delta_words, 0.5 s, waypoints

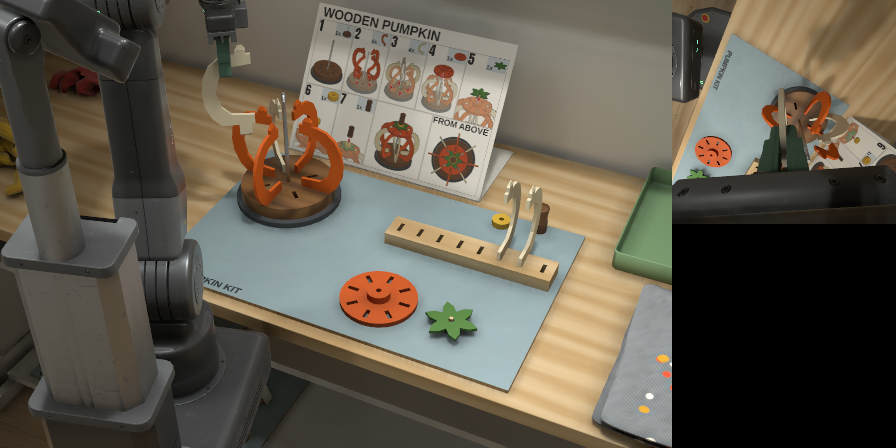R -204 819 1501, 0 100 -1, -14 1 99, 5. Camera 1137, -1 61 79, 100 2 0

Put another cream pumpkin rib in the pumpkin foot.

R right 18 down 117 away 28 ccw 9 close 5
